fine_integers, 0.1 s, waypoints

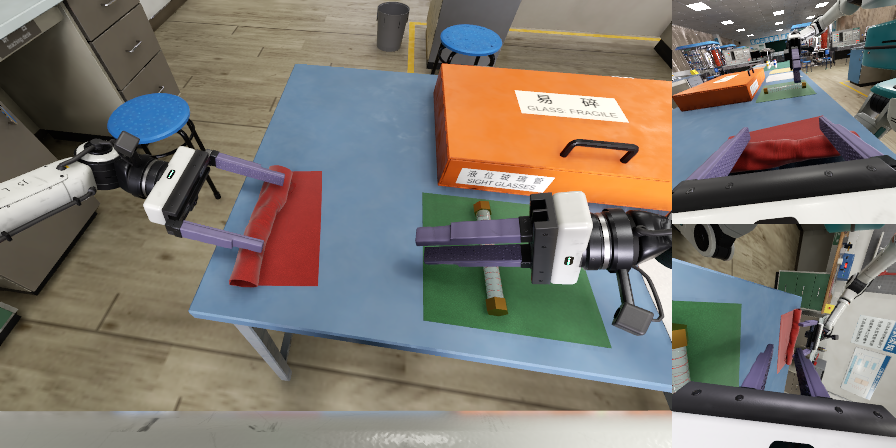R 363 -128 91, 22 88 -42, 6 42 91, 39. L 461 114 46, -14 -96 -26, -99 14 0, 128. Base. Head 0 55. Camera 142 0 459, 57 0 -82, 0 -100 0
36292,-12810,9113,2505,25152,15967,3944,46140,11390,4624,12761,-14772,9862,12800,0,0,0,-8,9591

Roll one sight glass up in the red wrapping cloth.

36326,-12724,9071,2505,25152,15967,3944,46136,11391,4575,12770,-14772,9856,12800,1,-7,1,-2,9589
